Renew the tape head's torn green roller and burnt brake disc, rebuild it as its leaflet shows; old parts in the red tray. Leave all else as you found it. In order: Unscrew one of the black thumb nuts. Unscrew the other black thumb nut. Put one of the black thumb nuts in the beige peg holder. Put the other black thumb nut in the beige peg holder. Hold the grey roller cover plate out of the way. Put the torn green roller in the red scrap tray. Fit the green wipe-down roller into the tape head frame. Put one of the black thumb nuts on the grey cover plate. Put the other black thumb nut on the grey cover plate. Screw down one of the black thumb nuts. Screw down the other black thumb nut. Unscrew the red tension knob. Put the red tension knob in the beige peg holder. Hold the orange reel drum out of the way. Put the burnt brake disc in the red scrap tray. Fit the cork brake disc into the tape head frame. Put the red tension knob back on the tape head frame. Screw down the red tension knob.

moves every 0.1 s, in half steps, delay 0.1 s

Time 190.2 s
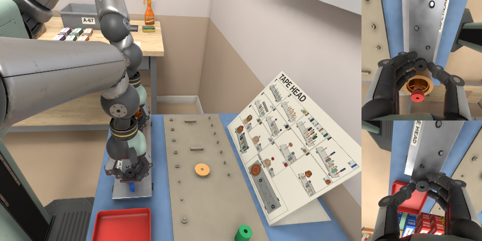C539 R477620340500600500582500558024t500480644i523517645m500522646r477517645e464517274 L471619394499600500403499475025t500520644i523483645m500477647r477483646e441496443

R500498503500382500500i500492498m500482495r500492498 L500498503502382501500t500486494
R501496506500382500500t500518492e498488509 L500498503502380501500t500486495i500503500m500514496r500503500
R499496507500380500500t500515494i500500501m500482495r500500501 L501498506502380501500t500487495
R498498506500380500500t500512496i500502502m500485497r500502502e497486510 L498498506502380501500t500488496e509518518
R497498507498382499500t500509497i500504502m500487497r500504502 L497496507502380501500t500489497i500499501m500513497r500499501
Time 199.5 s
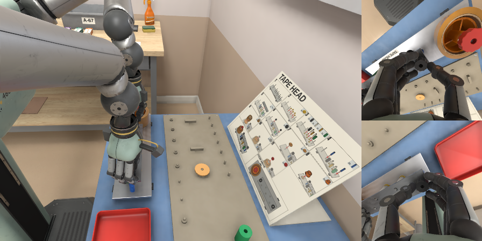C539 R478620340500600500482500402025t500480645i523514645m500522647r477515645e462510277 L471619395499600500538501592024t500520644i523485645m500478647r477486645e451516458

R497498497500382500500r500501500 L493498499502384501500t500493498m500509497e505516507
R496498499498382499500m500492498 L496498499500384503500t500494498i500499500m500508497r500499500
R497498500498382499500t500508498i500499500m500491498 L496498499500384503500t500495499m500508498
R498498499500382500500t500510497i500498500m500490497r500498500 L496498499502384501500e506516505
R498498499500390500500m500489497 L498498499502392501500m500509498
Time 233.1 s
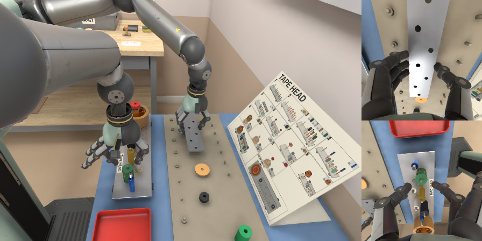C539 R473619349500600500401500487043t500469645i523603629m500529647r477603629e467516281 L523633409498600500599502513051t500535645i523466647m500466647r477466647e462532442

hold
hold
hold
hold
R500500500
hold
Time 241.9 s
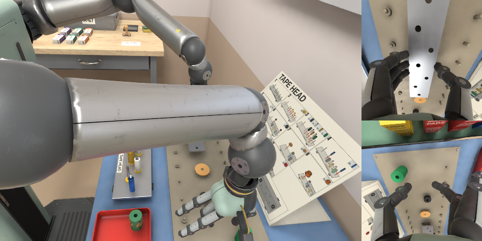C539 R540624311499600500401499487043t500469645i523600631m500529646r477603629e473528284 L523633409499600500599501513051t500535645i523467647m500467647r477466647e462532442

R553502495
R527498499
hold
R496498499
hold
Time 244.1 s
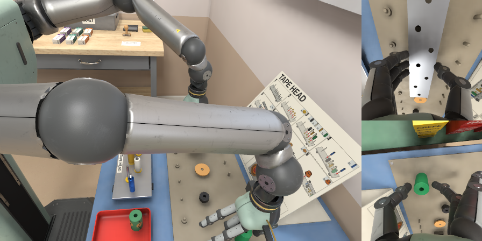C539 R553633310500600500401500487043t500469645i523600631m500529646r477603629e479539296 L523633409499600500599501513051t500535645i523467647m500467647r477466647e462532442

Rt500501500i500502498m500498500e504516514
R496498499500498500500t500504500m500495500
hold
Rt500504500i500503497m500495500e504514514
Rt500504500m500495500
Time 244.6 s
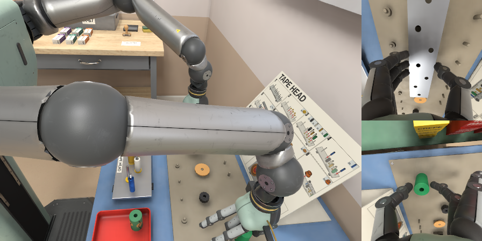C539 R553633309500600500401500487036t500472645i523599632m500525646r477603629e479540296 L523633409499600500599501513051t500535645i523467647m500467647r477466647e462532442

R494498501t500504500m500495500
Rt500504500
Rt500501500m500499500
Rt500504499i500502498m500493498r500498502
R496494502t500507498i500499501m500487496r500494505
R496480502t500510497i500496503m500483494
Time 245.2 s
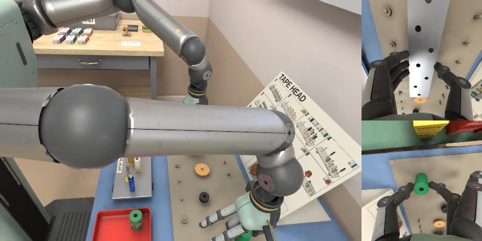C539 R553633309500600500401500487029t500475645i523599633m500522647r477602629e479541296 L523633409499600500599501513051t500535645i523467647m500467647r477466647e462532442

R493462502i500494504m500485495r500494505
R481438508t500511497i500494505m500485495r500494505
R463424517500502500500i500493504r500493505
R436436528i500493504r500493505
R413456540i500493504r500493504
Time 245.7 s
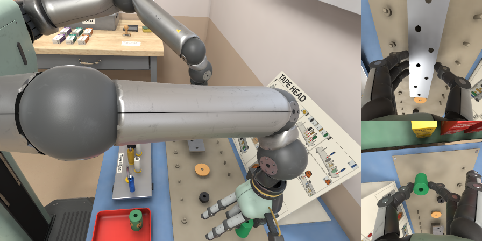C539 R550621311500600500401500487026t500476645i523591638m500520646r477594637e477533293 L523633409499600500599501513051t500535645i523467647m500467647r477466647e462532442

R402468547i500493504r500493504e472464446
R402474547i500493504r500493504e473466460
R400478550i500494503r500493504e474464471
R400482550e477466481
R400482550e482474488
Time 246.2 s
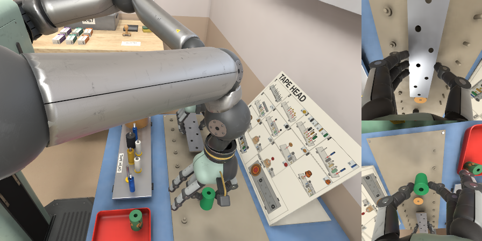C539 R525612323501600500401501487026t500476645i523581644m500520646r477583643e468522277 L523633409499600500599501513051t500535645i523467647m500467647r477466647e462532442

R400482550i500498501r500498501
R400482550e486476499
R403482550e485466509
R400482550e490472512
R399486552e497482513
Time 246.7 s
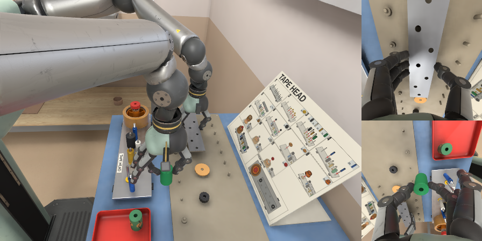C539 R499608336501600500401501488026t500476645i523578645m500520646r477580645e462514274 L523633409499600500599501513051t500535645i523467647m500467647r477466647e462532442

R400494550
R408504546
R430520536
R455530523
R478520511
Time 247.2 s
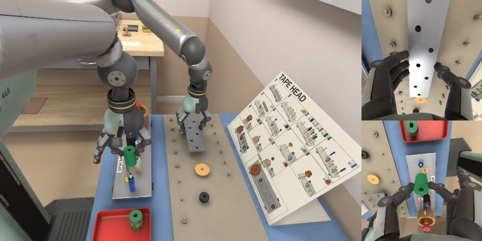C539 R475608348501600500401501488026t500476645i523578645m500520646r477580645e463511278 L523633409499600500599501513051t500535645i523467647m500467647r477466647e462532442

R493506505500498500500
hold
R497498500
hold
hold
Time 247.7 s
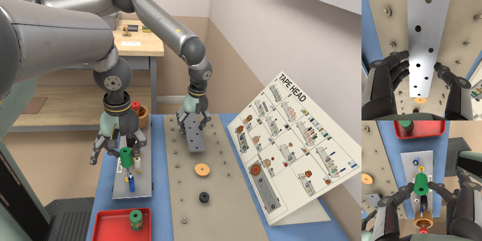C539 R473611349500600500401500487026t500476645i523578645m500520646r477580645e465512280 L523633409499600500599501513051t500535645i523467647m500467647r477466647e462532442

hold
R500498500
hold
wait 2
R497506497
R497514497
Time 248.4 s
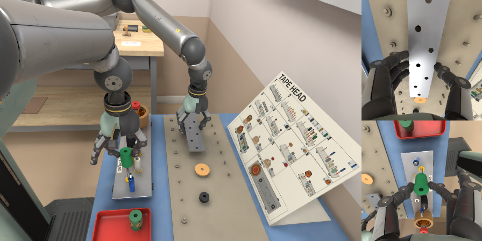C539 R473611349500600500401500487026t500476645i523578645m500520646r477580645e465512280 L523633409499600500599501513051t500535645i523467647m500467647r477466647e462532442

R496514499
R497510500
hold
hold
hold
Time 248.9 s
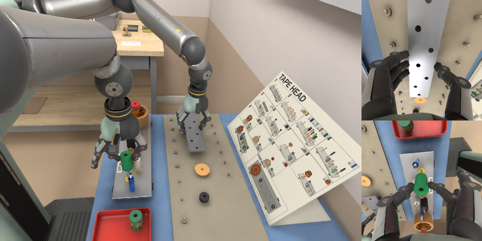C539 R473614348500600500401500487026t500476645i523578645m500520646r477580645e466514280 L523633409499600500599501513051t500535645i523467647m500467647r477466647e462532442

R497514500
R497530500
R497540500e514520511
R497542500e514520511
R497540500
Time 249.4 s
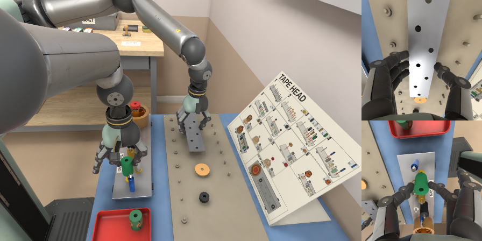C539 R473621348500600500401500487026t500476645i523578645m500520646r477580645e468517281 L523633409499600500599501513051t500535645i523467647m500467647r477466647e462532442

R497536503
R496526502
R496516502
hold
hold
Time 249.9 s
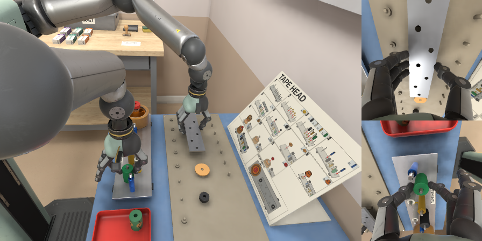C539 R473628348500600500401500487026t500476645i523578645m500520646r477580645e471522283 L523633409499600500599501513051t500535645i523467647m500467647r477466647e462532442

R497498500
hold
hold
hold
R497498500
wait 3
Rr500499500
R497500503t500505499m500493498
R497502503t500499500m500500501r500501500
Rm500501500r500501500
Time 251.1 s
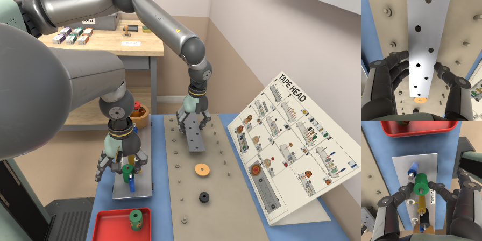C539 R473628348500600500401500487027t500476645i523578645m500520646r477579645e470522283 L523633409499600500599501513051t500535645i523467647m500467647r477466647e462532442

Rt500499500
Rt500499500m500501500
Rt500498500m500501500
R497486500t500494500i500503499m500506500r500503499
R497472500t500492500i500514492m500508500r500511493
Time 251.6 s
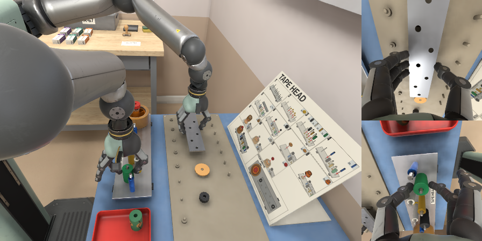C539 R473628348500600500401500487031t500473645i523578645m500522647r477580645e471522283 L523633409499600500599501513051t500535645i523467647m500467647r477466647e462532442

R497456500500498500500t500495500i500518489r500512493
R501444498500494500500t500498500i500517489r500516488
R524436496500478500500t500501500i500513491m500501500r500513490
R552440490500460500500t500501500i500508494r500508493
R579468485500454500500i500504496r500508493e490482500
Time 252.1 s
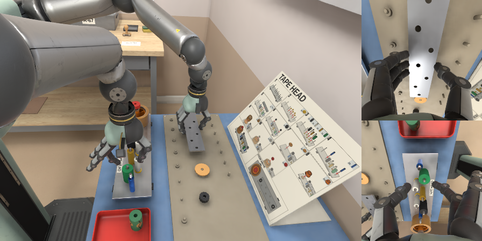C539 R477615348500600500403500475044t500468645i523599632m500530647r477596635e466516280 L523633409499600500599501513051t500535645i523467647m500467647r477466647e462532442

R599498480500452500500i500502498 L497498497
R604518477498450499500i500502498 L484490487
R603528478498452499500i500504496 L465482474
R600530478498452499500r500502498 L444470457
R600532478500452497500 L429462445
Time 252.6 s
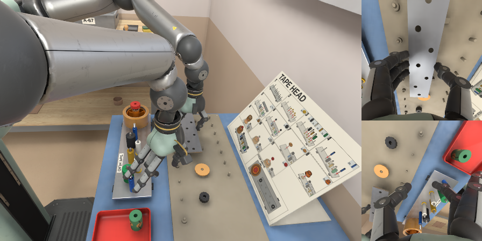C539 R504617342499600500424499435044t500469645i523600631m500530647r477602630e467516282 L519631405499600500599501513051t500535645i523467647m500467647r477466647e461530443

R600534478500452497500i500503498e530538540 L421458438
R596538480500452497500e532550539 L422460437
R577538485500460497500i500503497e529550537 L422462437
R549534491500472497500i500501499e522538530 L424462438
R522520495500484497500 L421462438
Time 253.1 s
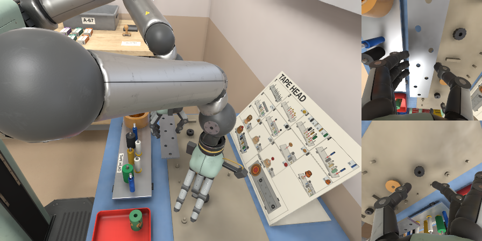C539 R528627337499600500456500410044t500469645i523602629m500530647r477601631e474525291 L499622388500600500599500513051t500535645i523467647m500467647r477466647e458522444

L421464438
L420470437e498484470
L424478438e499486466
L441494452e503496471
L463510470
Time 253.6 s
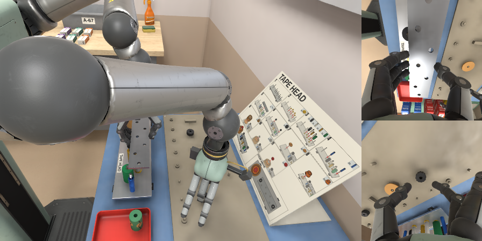C539 R530629337500600500460500408044t500469645i523602629m500530647r477601631e475527292 L479614371500600500599500513051t500535645i523467647m500467647r477466647e457517438

L479510485
hold
hold
hold
hold
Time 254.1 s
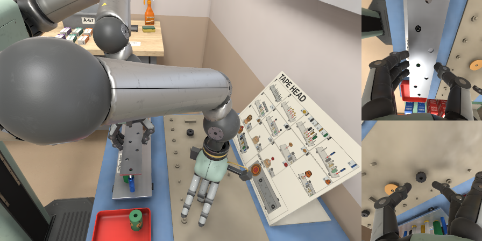C539 R530629337500600500460500408044t500469645i523602629m500530647r477601631e475527292 L475616368499600500599501513051t500535645i523467647m500467647r477466647e458518435

hold
L496506502
L496514502
L496514502498498499500
L497510500
L497504500500500500500
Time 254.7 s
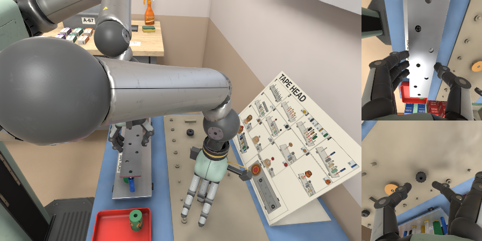C539 R530629337500600500460500408044t500469645i523602629m500530647r477601631e475527292 L475619368499600500599501514051t500535645i523467647m500467647r477466647e458520435

hold
hold
L497504503
L497512503
L497518503
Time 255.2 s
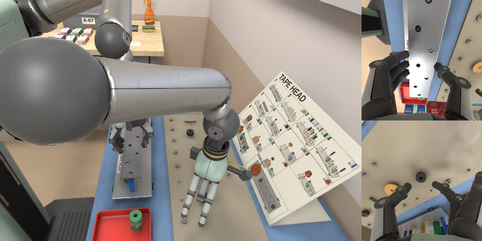C539 R530629337500600500460500408044t500469645i523602629m500530647r477601631e475527292 L475620368499600500599501514051t500535645i523467647m500467647r477466647e459520435

L497516500
L497508500
hold
hold
hold
Rt500494502i500496503m500506501r500499501
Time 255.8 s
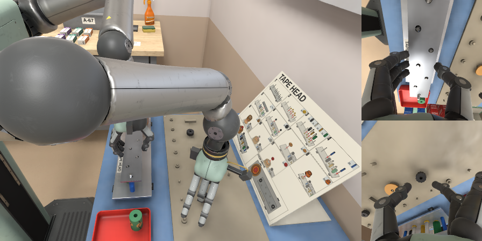C539 R530629337500600500460500408044t500469645i523602629m500530647r477601631e475527292 L475624368499600500599501514051t500535645i523467647m500467647r477466647e460523434

Rt500479505i500487510m500521504r500491507
Rt500464502i500478514m500531502r500480512
Rt500465499i500476514m500537498r500480512
Rt500471496i500482509r500481509
Rm500516497
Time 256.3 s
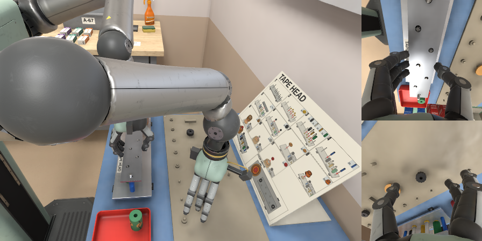C539 R530629337500600500460500408109t500437648i523580644m500564649r477582643e475527292 L475624368499600500599501514051t500535645i523467647m500467647r477466647e460523434

Rt500490497r500494503
Rt500496498
Rt500500499i500497501m500498500r500496501 L496500502t500490498i500505499m500506499r500506499
R497500503t500504500i500494501m500494500r500493501 Lt500497500i500502500m500502500r500502500
R497504503t500508500i500491500m500491500r500490500e506516505 L499498502500498500500t500501500i500499500m500499500r500499500
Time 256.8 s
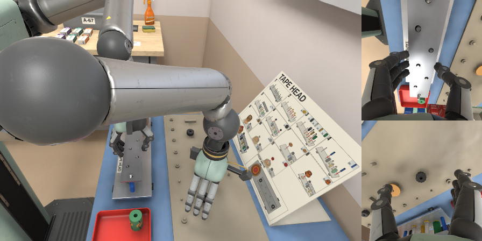C539 R530629337500600500460500408126t500426645i523573647m500573647r477572647e475527292 L475624368499600500599501514051t500536645i523467647m500467647r477466647e460523434

R499506502t500510500i500489500m500490500r500490500e509526502 L499498502
R497508500t500510499i500490499m500490499r500490499 L499498502500500500500t500501500i500499500m500499500r500499500
R497506500t500508499i500490499m500490499r500490499 Li500499500m500499500r500499500
R497506500t500507500i500490500m500490500r500489500 Lt500503500i500497500m500497500r500497500
R496506502t500507500i500489500m500489500r500489500 L496486502t500505500i500495500m500495500r500495500
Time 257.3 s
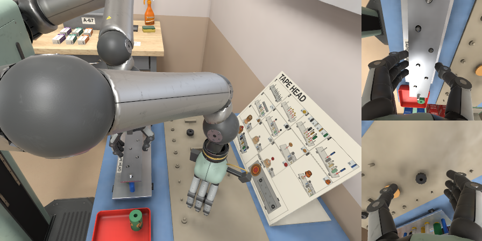C539 R530631337500600500460500408101t500438645i523557646m500557646r477556647e476530291 L475624368499600500599501514055t500538645i523465647m500465647r477464647e460523434

R496506502t500507500i500488500m500489500r500489500 L499470504500496500500t500504500i500496500m500496500r500496500
R497506500t500508500i500488500m500488500r500488500 L507450511500472500500t500502500r500498500
R497504500t500509500i500488500m500489500r500488500 L519440521500442500500e488476521
R499502502t500509500i500488500m500488500r500488500 L544458541502420501500e485474524
Rt500510500i500488500m500488500r500488500 L567484560502408501500e490490531
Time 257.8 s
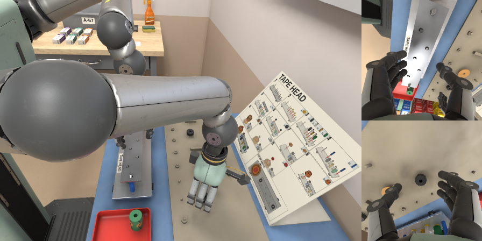C539 R530633337500600500460500408075t500448645i523540647m500541647r477540647e477532291 L478613371500600500591500542063t500541645i523461647m500461647r477461647e458518437

Rt500510500i500489500m500488500r500490500 L577510567499404502500e502520533
Rt500510500i500495500m500495500r500495500 L578526569499402502500e510538532
Rt500510500i500496500m500495500r500496500 L575534569502402501500e509530518
Rt500511500 L571536565502404501500e510526510
Rt500511500 L572536564501402498500e514542511
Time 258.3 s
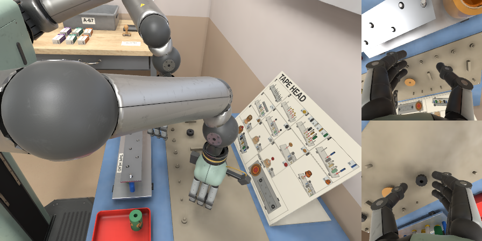C539 R531633337500600500460500408051t500461645i523529647m500529647r477529647e477532292 L499618389499600500522500597063t500541645i523461647m500461647r477461647e458522445

Rt500503499i500497499m500497499r500497499 L572538567501402498500e516550508
Rt500501500i500499500m500499500r500499500 L571540565500406500500
Rt500503500 L569542561500408500500
Rt500504499i500499500m500499500r500499500 L552540547502424501500
Rt500508498i500497499m500497499r500497499 L532532531503444500500
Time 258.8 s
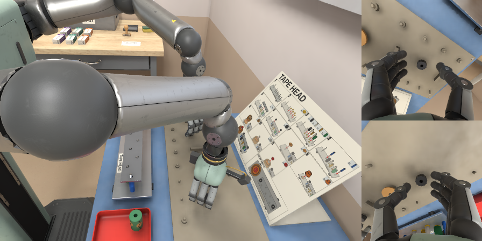C539 R530633337500600500460500408041t500468645i523527646m500527647r477527647e477532291 L519629406499600499439500579063t500541645i523461647m500461647r477461647e461534448

Rt500502500i500501500m500501500r500501500 L513518516501470498500
Ri500501500 L502504504
Ri500502501
hold
R497500500 L497500500500500500500t500498500i500502500m500502500r500502500
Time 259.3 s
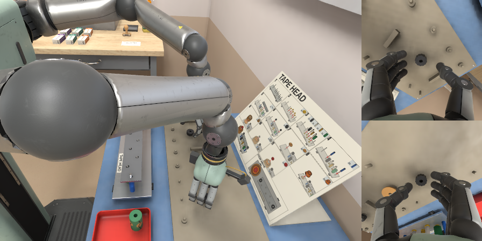C539 R530633337500600500460500408039t500471645i523527646m500527646r477527646e477532291 L522633409499600500425499566063t500541645i523461647m500461647r477461647e462539447

R497510500 L499510502t500495500i500505500m500505500r500505500
R497520503 L500520500t500491500i500509500m500509500r500509500
R499526502 L498526499t500489500i500510500m500511500r500510500
R499526502 L497526500500500497500t500495499i500503500m500503500r500503500
R497516500500500500500 Lt500499500i500501500m500501500r500501500
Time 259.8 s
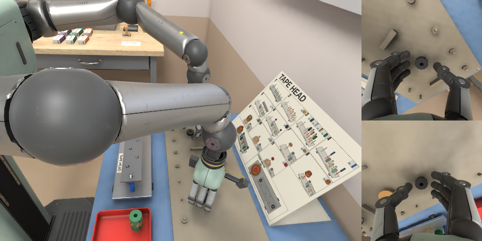C539 R530638337500600500460500408039t500471645i523528647m500527646r477527646e477534292 L522637409499600500425499566046t500533645i523469647m500469647r477469647e463542446

L496502502t500498500i500502500m500502500r500503500
L496498502500500500500t500494499i500503499m500504499r500503499
Lt500487497i500507499m500508499r500507499
Lt500498500i500502500m500502500r500502500
Rt500502500i500498500m500498500r500498500 Lt500500501m500501500
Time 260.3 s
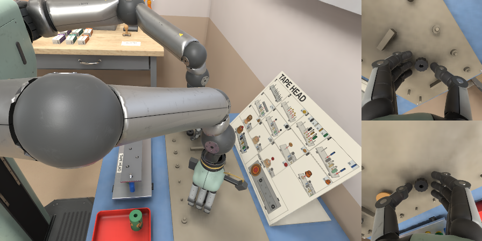C539 R530639337500600500460500408039t500471645i523528647m500527646r477527646e478535292 L522639409500600500425500566034t500525644i523473646m500474646r477473646e463543447

Rt500505500i500495500m500495500r500495500 Lt500500501i500502500m500502500r500502500
Rt500505500i500495500 Lt500496500i500504500m500505500r500505500
Rt500505500i500495500m500495500r500495500 Lt500495500
Rt500505500i500495500m500495500r500495500 Lt500495500i500504500m500505500r500505500
Rt500503500i500498500m500499500r500499500 Lt500496500i500504500m500504500r500505500
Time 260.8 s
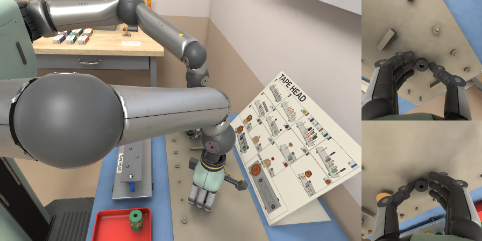C539 R530639337500600500460500408029t500476645i523522647m500522646r477522646e478535292 L522639409500600500425500566028t500523645i523476646m500478647r477477646e463543447

Rt500504499i500498500m500499500r500499500 Lt500501500i500504500m500501500
Rt500507498i500497499m500497499r500498499 Lt500499500i500499500r500499500
Rt500509497i500496499m500494499r500496499 Lt500495499i500500499m500503499r500500499
Rm500494498 Lt500491497i500502499m500505498r500502499
R499496502t500508498i500496499m500492498r500496499 L497496500t500490497m500506498r500504499
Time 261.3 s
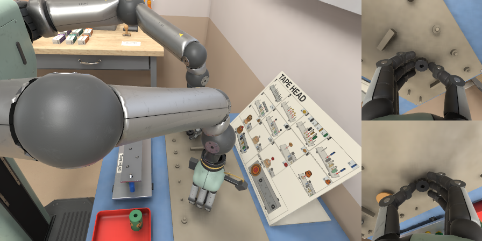C539 R530639337500600500460500408025t500480644i523518646m500522647r477519646e478535292 L522639409500600500425500566026t500522645i523479646m500478647r477480646e463543447

R499484502500498500500m500490497 L497486500i500503499m500507498
R494468501500492500500 L493470499500498500500m500509498
R473450501500466500500r500498500 L472450493500492500500i500502500r500502500e491460508
R449438502500436500500i500499500m500489497 L449438487500486500500m500510497e482442522
R425438503500420500500 L426438481500482500500m500511497e477440528
